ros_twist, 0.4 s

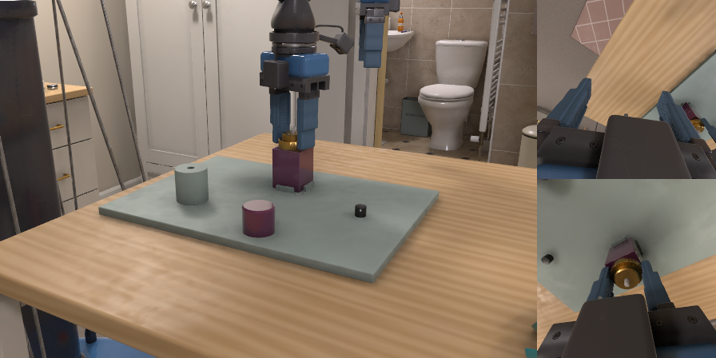R 463 78 889, 0 0 -100, -95 30 0, 42. L 482 331 981, 0 0 -100, 44 -90 0, 94. Camera 828 -617 1089, -48 82 -32, 86 50 -1

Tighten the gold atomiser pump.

right_twist: {linear: {x: 0.000, y: 0.001, z: 0.002}, angular: {x: 0.00, y: 0.01, z: 0.00}}
right_gripper: {position: 0.052}
left_twist: {linear: {x: 0.000, y: 0.000, z: 0.000}, angular: {x: 0.00, y: 0.00, z: 0.00}}
left_gripper: {position: 0.094}
